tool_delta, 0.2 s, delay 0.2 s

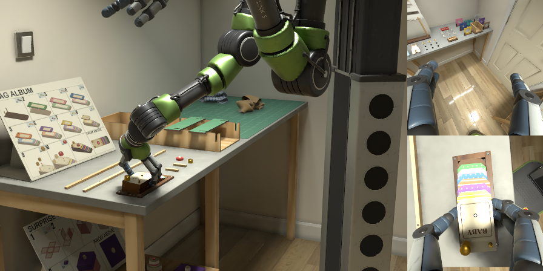R -181 513 1582, 13 90 40, 91 5 -42, 53, tips 0 -35 145, 12 35 146, -12 35 146. L -141 24 1007, -73 57 -38, -47 -1 88, 126, tips 0 75 145, 12 -74 147, -12 -74 147. Base. Camera 547, 0 24 97, 100 0 0

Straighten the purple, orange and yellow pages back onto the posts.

R500499504495500498485t500513497i500490498m500490498 B500500500
